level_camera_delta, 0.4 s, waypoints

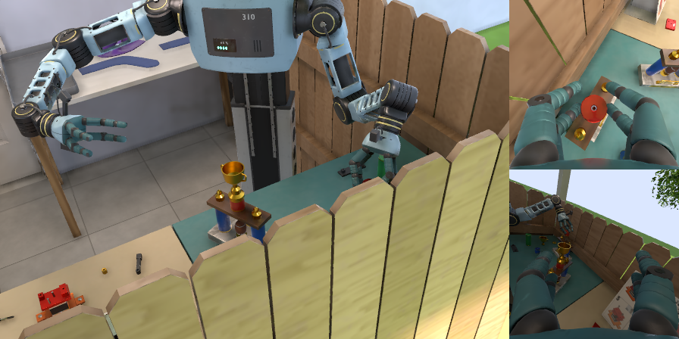R -402 647 965, 93 7 -37, -32 -35 -88, 112, tips 19 -66 131, 19 66 131, -19 66 131, -19 -66 131. L 210 795 913, -37 76 -53, -82 0 57, 31, tips 18 24 131, 19 -24 131, -19 -24 131, -19 24 131. Base. Camera 1035, -5 62 78, 100 8 0

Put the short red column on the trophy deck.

R500500500500500500500 L500504500500500500499t500500501i500500501m500510497r500490497 B500500500
